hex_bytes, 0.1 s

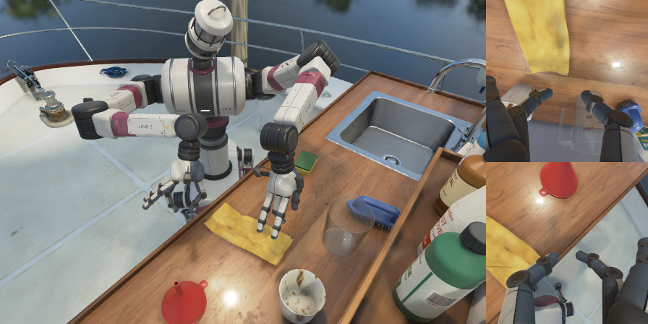R -172 647 495, -14 87 -47, -96 -24 -16, 27, tips 0 -23 145, 23 102 129, 0 22 146, -23 103 129. L 126 646 476, 17 96 -22, 63 7 77, 45, tips 0 32 145, 23 -103 129, 0 -30 146, -23 -102 130. Camera 762, 0 69 73, 100 0 0

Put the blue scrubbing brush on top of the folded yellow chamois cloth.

88A8DB81B843823774C898008008008008008008008008008008008007EF8CD76482882B7CC9648008258008008008008007E6800800800800
